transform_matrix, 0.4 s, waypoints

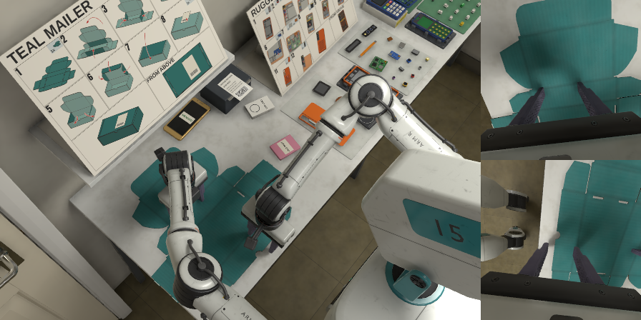R 387 12 856, 6 1 -100, 100 3 6, 60. L 600 77 835, 0 0 -100, 2 -100 0, 80. Base. Camera 134 371 2100, 32 -35 -88, -73 -68 0
right matrix: -0.029 0.998 0.062 0.387 1.000 0.029 0.007 0.012 0.005 0.062 -0.998 0.856; gripper: 0.060
left matrix: 1.000 0.022 0.003 0.600 0.022 -1.000 -0.002 0.077 0.003 0.002 -1.000 0.835; gripper: 0.080
base: 0.000 0.000 0.000

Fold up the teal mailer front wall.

right matrix: -0.035 0.997 0.068 0.392 0.999 0.035 0.003 0.012 0.001 0.068 -0.998 0.833
left matrix: 1.000 0.022 0.000 0.600 0.022 -1.000 -0.008 0.078 0.000 0.008 -1.000 0.832
